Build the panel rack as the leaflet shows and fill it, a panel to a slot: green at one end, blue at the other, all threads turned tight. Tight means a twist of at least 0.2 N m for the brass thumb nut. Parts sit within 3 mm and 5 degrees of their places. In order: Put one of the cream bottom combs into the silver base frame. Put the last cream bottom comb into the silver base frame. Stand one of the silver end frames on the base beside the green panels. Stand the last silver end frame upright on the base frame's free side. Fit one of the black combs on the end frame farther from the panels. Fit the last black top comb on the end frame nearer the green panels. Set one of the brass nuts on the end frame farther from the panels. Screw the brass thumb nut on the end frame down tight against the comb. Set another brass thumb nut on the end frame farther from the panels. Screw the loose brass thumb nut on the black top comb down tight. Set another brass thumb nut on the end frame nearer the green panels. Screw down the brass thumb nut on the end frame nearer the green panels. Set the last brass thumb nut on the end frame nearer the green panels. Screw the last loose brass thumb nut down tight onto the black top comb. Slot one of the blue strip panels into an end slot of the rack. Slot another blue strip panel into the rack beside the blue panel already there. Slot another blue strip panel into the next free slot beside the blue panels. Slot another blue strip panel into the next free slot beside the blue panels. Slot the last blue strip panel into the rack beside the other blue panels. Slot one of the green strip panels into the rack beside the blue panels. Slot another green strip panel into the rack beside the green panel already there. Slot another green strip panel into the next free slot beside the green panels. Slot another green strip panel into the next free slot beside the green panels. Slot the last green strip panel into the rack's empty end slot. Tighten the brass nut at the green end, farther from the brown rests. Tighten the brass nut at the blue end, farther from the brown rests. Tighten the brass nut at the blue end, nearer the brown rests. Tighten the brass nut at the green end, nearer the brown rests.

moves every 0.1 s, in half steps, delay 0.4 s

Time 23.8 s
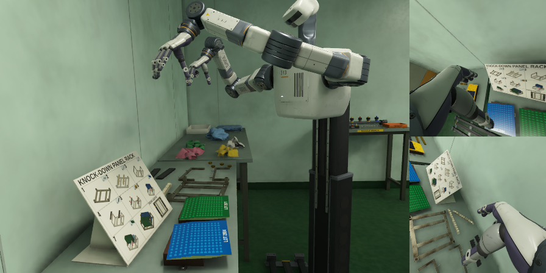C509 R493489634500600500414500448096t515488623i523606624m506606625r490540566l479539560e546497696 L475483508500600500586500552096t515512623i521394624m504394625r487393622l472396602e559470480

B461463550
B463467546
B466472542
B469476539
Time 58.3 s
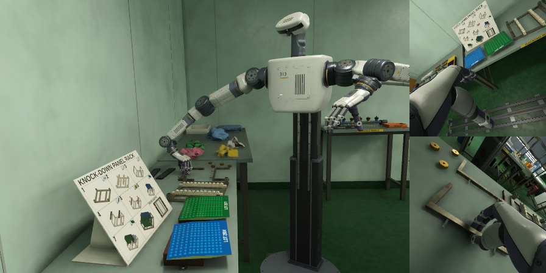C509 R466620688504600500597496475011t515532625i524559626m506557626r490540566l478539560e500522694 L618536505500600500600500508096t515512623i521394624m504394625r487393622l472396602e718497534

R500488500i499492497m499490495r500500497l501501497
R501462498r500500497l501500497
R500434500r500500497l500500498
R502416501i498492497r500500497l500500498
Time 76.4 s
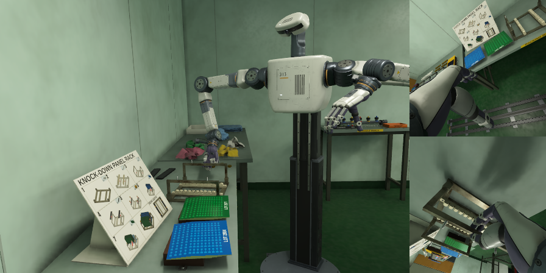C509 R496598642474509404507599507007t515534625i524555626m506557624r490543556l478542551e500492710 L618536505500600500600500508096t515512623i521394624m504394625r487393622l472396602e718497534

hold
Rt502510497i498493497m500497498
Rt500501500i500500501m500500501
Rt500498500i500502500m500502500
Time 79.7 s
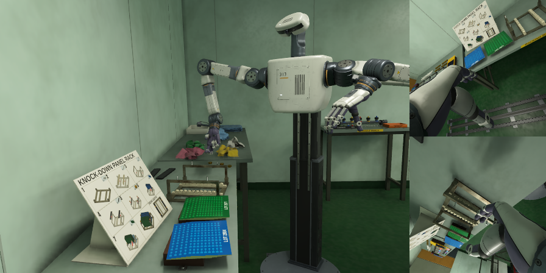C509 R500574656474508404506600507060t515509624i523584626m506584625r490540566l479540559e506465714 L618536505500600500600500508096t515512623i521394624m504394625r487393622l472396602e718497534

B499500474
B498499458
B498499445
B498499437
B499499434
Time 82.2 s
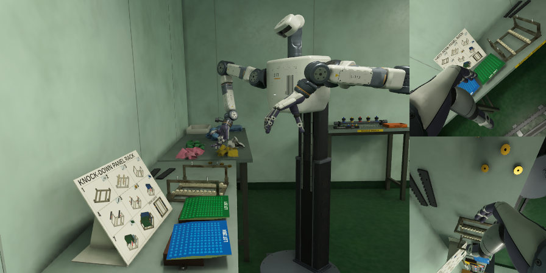C509 R508575700431513429512599507060t515509624i523584626m506584625r490540566l479540559e537466753 L571536518500600500597500474096t515512623i521394624m504394625r487393622l472396602e675497511

R451516491507566476500e461532479
R448516491505568475500e467538485
R444514491502572472500e480558494
R439516490499576473500e494586505
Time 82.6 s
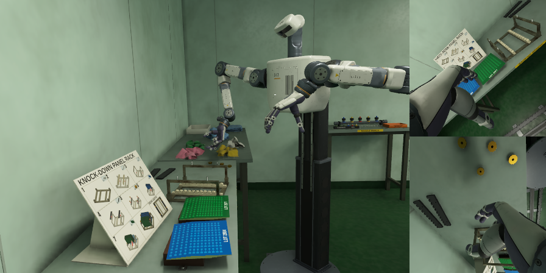C509 R499577699412527461526596507060t515509624i523584626m506584625r490540566l479540559e534468751 L571536518500600500597500474096t515512623i521394624m504394625r487393622l472396602e675497511

R437514489495578472500
R436516490490578472500
R432516490486578474500
R431518491484578477500
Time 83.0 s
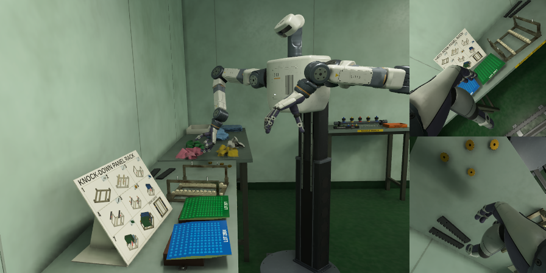C509 R488581699410543506543590493060t515509624i523584626m506584625r490540566l479540559e527476749 L571536517500600500597500474096t515512623i521394624m504394625r487393622l472396602e675497511

R431518491480578479500
R432516493479576481500
R433516495477574484500
R431516499476574489500
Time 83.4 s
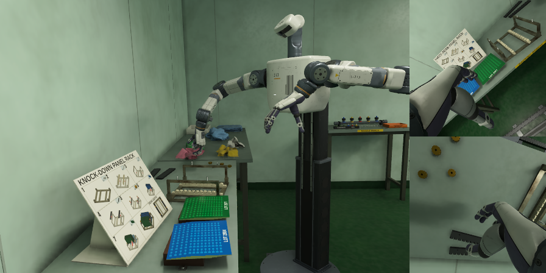C509 R475585699434560545547580462060t515509624i523584626m506584625r490540566l479540559e528500749 L571536518500600500597500474096t515512623i521394624m504394625r487393622l472396602e675497511

R431518501476576493500
R430518503473576496500
R432518504473576501500
R432518504473576504500
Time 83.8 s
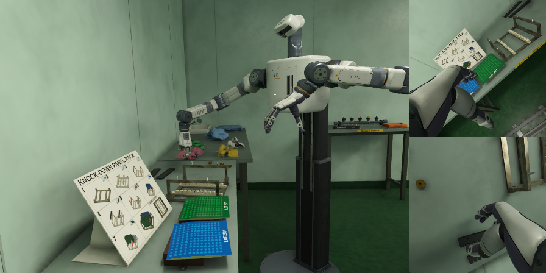C509 R463589698473575560528566430060t515509624i523584626m506584625r490540566l479540559e526520739 L571536517500600500597500474096t515512623i521394624m504394625r487393622l472396602e675497511

R433518505474576506500
R435518507475574512500
R434518508477576516500
R436518509479576517500
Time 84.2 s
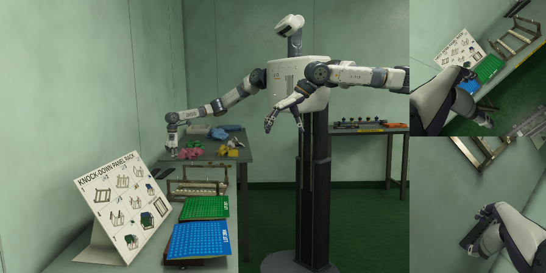C509 R450593698505586550487550415060t515509624i523584626m506584625r490540566l479540559e521527728 L571536518500600500597500474096t515512623i521394624m504394625r487393622l472396602e675497511

R437518508481578521500
R439518507484576523500
R439520507488576525500e511514495
R439518507491576528500
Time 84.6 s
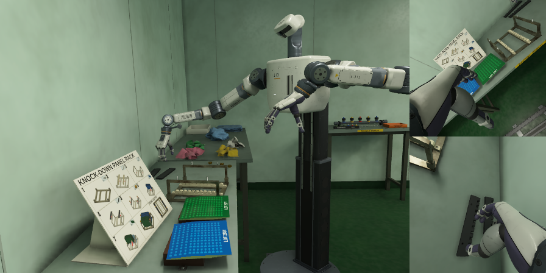C509 R438597697520594526441533427060t515509624i523584626m506584625r490540566l479540559e519531722 L571536518500600500597500474096t515512623i521394624m504394625r487393622l472396602e675497511

R443524505494574530500
R446530504497570529500
R457540502501554523500
R473548501501532516500
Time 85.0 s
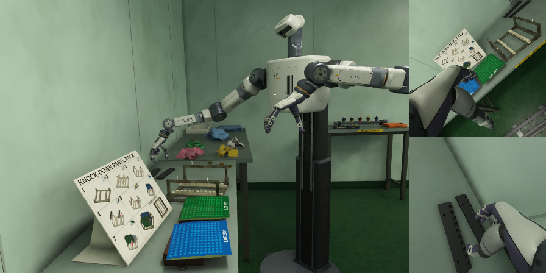C509 R426601697515599505408516465060t515509624i523584626m506584625r490540566l479540559e519534719 L571536518500600500597500474096t515512623i521394624m504394625r487393622l472396602e675497511

R486540500503514509500
R494520501502506504500
hold
R501500503502500501500
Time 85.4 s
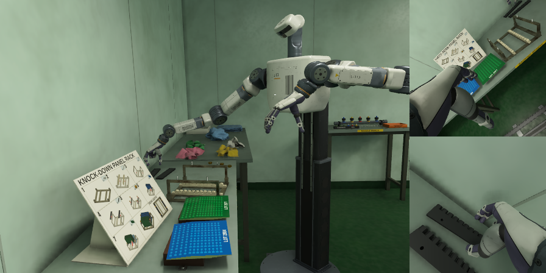C509 R416608698500600499400500507060t515509624i523584626m506584625r490540566l479540559e519538712 L571536518500600500597500474096t515512623i521394624m504394625r487393622l472396602e675497511

hold
R499504502
R499520502
R501536503502498501500
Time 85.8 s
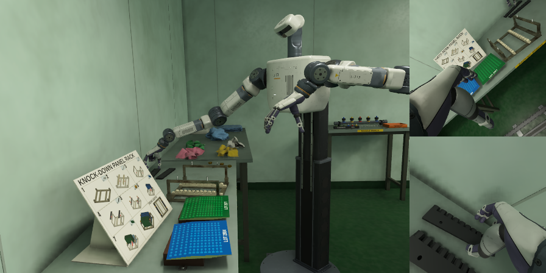C509 R415612698498600500401498512060t515509624i523584626m506584625r490540566l479540559e518540707 L571536518500600500597500474096t515512623i521394624m504394625r487393622l472396602e675497511

R501542503
R501536503
R500522500
hold
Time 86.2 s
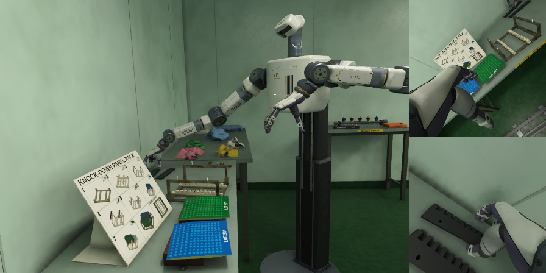C509 R415615698497600500401497511060t515509624i523584626m506584625r490540566l479540559e518540706 L571536518500600500597500474096t515512623i521394624m504394625r487393622l472396602e675497511

Rt501501500
hold
Rt501502500i500499500m500499500
Rt500505500i500496500m500495500
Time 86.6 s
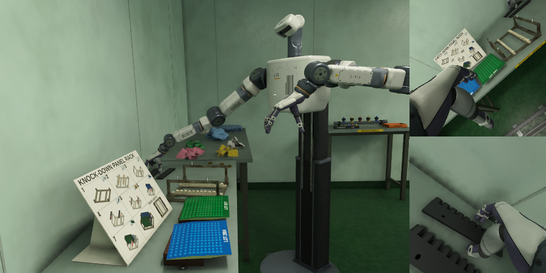C509 R415620698497600501401497511061t514508624i523584626m506584625r490540566l479540559e515539700 L571536517500600500597500474096t515512623i521394624m504394625r487393622l472396602e675497511

hold
Ri500495500m500495500
Rt501505500i500495500m500495500
R499504502i500495500m500495500
Rt501500500i500495500m500495500
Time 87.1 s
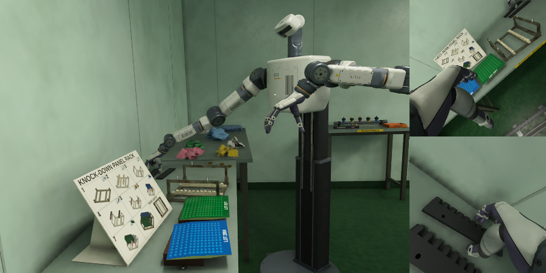C509 R415620698497600501401497511057t515510624i523582626m506581625r490540566l479540559e515539700 L571536518500600500597500474096t515512623i521394624m504394625r487393622l472396602e675497511

Ri500495500m500495500
Ri500494500m500495500
Ri500494500m500495500
Ri500494500m500495500
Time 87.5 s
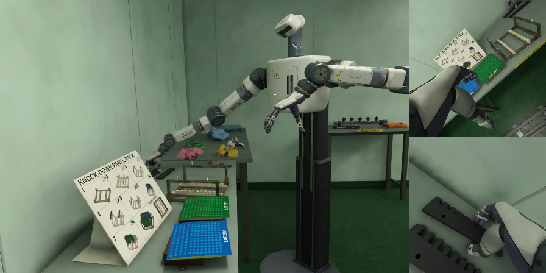C509 R415620698497600501401497511049t515511624i523576626m506576625r490540566l479540559e515539700 L571536518500600500597500474096t515512623i521394624m504394625r487393622l472396602e675497511

Ri500494500m500495500
Ri500494500m500495500
Ri500499500m500495500
Rt500503500i500498499m500499500
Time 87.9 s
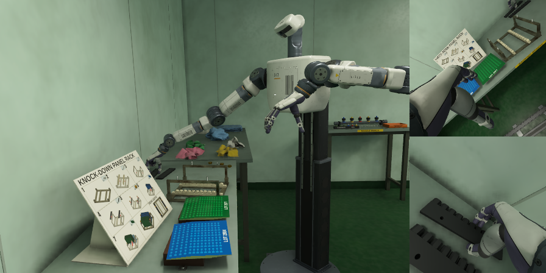C509 R415620698497600501401497511043t515511624i523569626m506569625r490540566l479540559e515539700 L571536518500600500597500474096t515512623i521394624m504394625r487393622l472396602e675497511

Rt500510500i500496499m500499499r500500499l500500499
Rt501515499i499493498m500496498r500500497l500500497
Rt501518498i499492498m499494497
Rr500500497l501500497
R501488498500498500500t501518498i499490498m500493498r500500497
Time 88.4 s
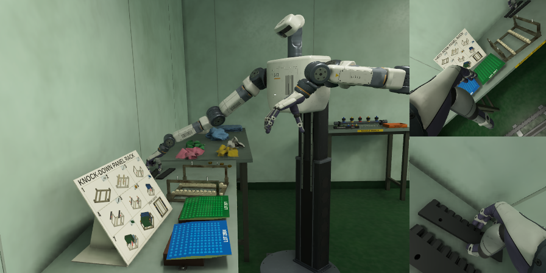C509 R415620698497600501401497511039t515511624i524565626m506565626r490540566l479540559e515539700 L571536518500600500597500474096t515512623i521394624m504394625r487393622l472396602e675497511

R507460493500494500500m500493498r500500497l501501498
R521434483499484502500r500500497l500500498
R544422467499472502500
R564420452500462500500t502518498r500501497l500500498
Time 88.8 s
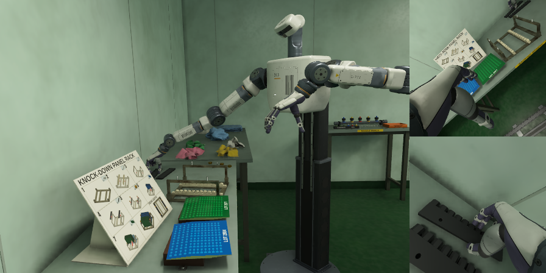C509 R415620698497600501401497511037t515512624i524565626m506565625r490540563l479540556e515539700 L571536517500600500597500474096t515512623i521394624m504394625r487393622l472396602e675497511

R577418441500454500500
R583418435498450499500
R585420432498448499500r499501499l500501499
R585424432498446499500
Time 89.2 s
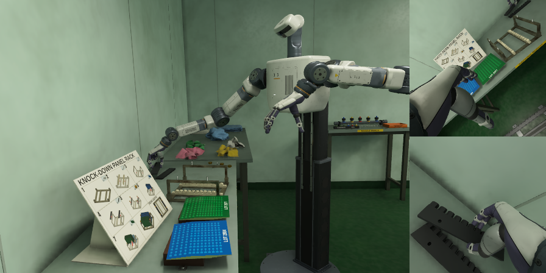C509 R421608694496600501400496497037t515512624i524564626m506565625r490540559l479540554e523541714 L571536518500600500597500474096t515512623i521394624m504394625r487393622l472396602e675497511

R592432429499446497500
R597446426499446497500r500501499l500501499e507450546
R599464422498446499500
R601480419498446499500
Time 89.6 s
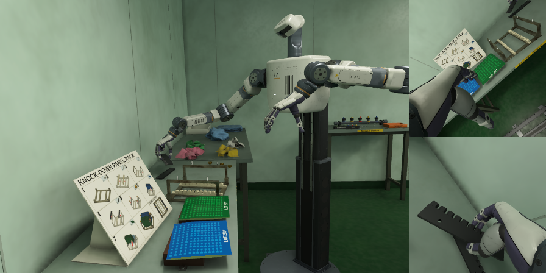C509 R437592681496600500407496464037t515512624i524564626m506565625r490541557l479541552e531536731 L571536518500600500597500474096t515512623i521394624m504394625r487393622l472396602e675497511

R604490418498446499500
R605496417498446499500
R602498417498448499500
R602500417498450499500
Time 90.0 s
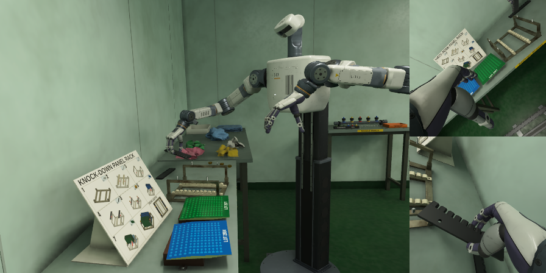C509 R456583666497600499426497433037t515512624i524564626m506565625r490542556l478542551e533527740 L571536518500600500597500474096t515512623i521394624m504394625r487393622l472396602e675497511

R598502424498452499500
R580512436499460497500
R554526457500472500500
R531528475500484500500
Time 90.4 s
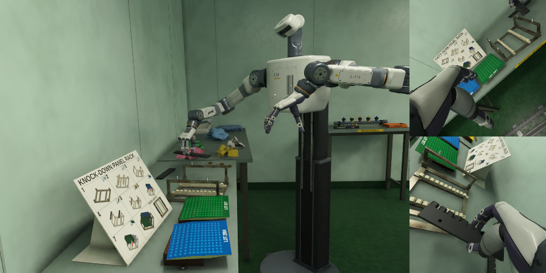C509 R477582650497600498455497411037t515512624i524564626m506565625r490542556l478542551e534526741 L571536518500600500597500474096t515512623i521394624m504394625r487393622l472396602e675497511

hold
R501504498
R500500500498500499500
hold
